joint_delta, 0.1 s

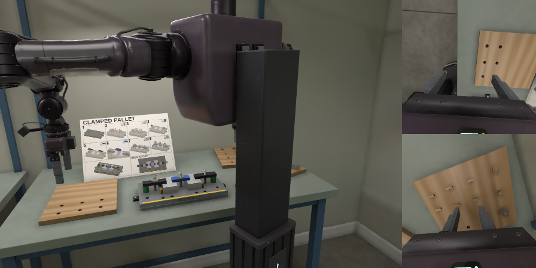R joints 92 68 -122 84 -60 4 -118, 448 -459 108, 0 0 -100, 70 -71 0, 40. L joints 99 90 -111 117 -79 -6 2, 346 409 195, 0 0 -100, 91 -40 0, 102. Torso joints 888. Base. Camera -537 547 525, 76 -59 -27, -62 -79 -2

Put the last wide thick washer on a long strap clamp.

R496472477380512566451500 L499499499499502499500500 B500500500
